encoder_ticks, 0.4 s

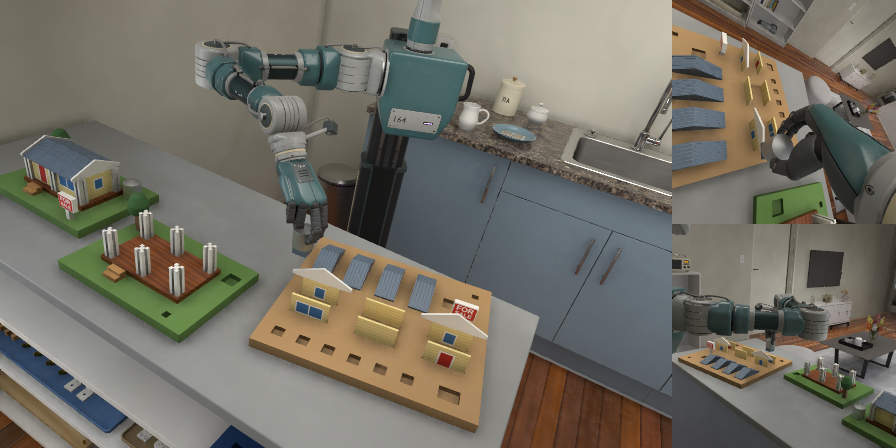R joints 88 71 -88 108 87 -54 5, 540 -241 1028, 0 0 -100, 84 54 0, 38, tips 15 19 125, 24 71 125, 6 72 125, -10 41 63, -22 40 56. Torso joints 725. Base. Camera 1323 -265 1538, -85 9 -53, 1 99 15
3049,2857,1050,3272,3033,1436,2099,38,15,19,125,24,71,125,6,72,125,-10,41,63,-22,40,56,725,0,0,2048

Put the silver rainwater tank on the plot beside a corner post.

2999,2937,1074,3164,3141,1451,1899,23,15,23,124,23,68,125,6,72,125,-10,41,63,-21,40,56,725,0,0,2048
